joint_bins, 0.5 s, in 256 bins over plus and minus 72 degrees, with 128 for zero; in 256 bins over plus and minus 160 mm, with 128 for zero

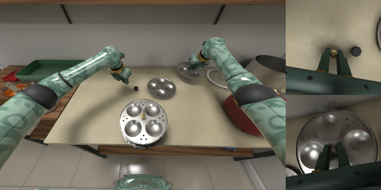R joints 82 23 -38 44 68 -87 -150, 773 -332 84, 48 2 -88, 3 -100 0, 17. L joints 83 24 -67 79 92 -99 -126, 650 117 61, 28 -14 -95, -43 -90 1, 16. Torso joints 220. Base. Camera 197 1 469, 64 1 -77, 1 -100 0

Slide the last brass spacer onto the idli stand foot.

119 137 131 180 158 92 143 1 128 128 128 128 128 128 128 0 128 128 128 128
